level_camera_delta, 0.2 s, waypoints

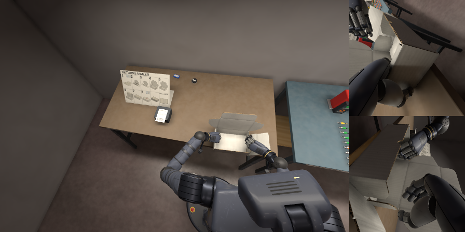R 422 1075 333, 13 58 81, -96 -13 25, 27, tips 15 26 124, 21 67 125, 4 68 125, -13 68 122, -28 70 109. L 185 1160 388, 11 89 44, -97 0 24, 3, tips 17 -42 122, 21 -60 124, 3 -60 124, -12 -59 121, -27 -61 110. Base. Camera 2022, -9 89 45, 99 10 0

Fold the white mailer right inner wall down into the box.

R520477496495499510500t500500500i500500500m500500500r500500500l500500500 L501500500500500500497t503473486i500515495m501509496r500504499l500500500 B500500500
